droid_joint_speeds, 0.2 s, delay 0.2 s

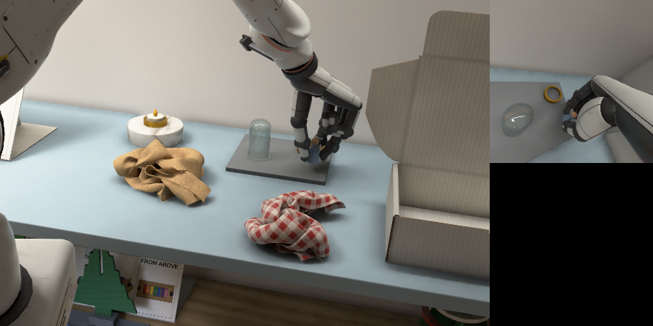R joints 37 48 78 -42 27 45, 659 -497 52, 0 1 -100, 50 -87 -1, 14, tips 21 45 177, 34 80 178, 8 81 177, -14 58 85, -30 57 77. Torso joints 549. Camera -462 -235 531, 91 -10 -41, -8 -99 6

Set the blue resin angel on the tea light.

[-0.12, -0.25, 0.10, 0.51, -0.01, -0.82, 1.00, 0.000, 0.000, 0.000, 0.000, 0.000, 0.000, 0.000, 0.000, 0.000, 0.001, 0.002, -0.007, -0.003, 0.005, -0.013, 0.000]
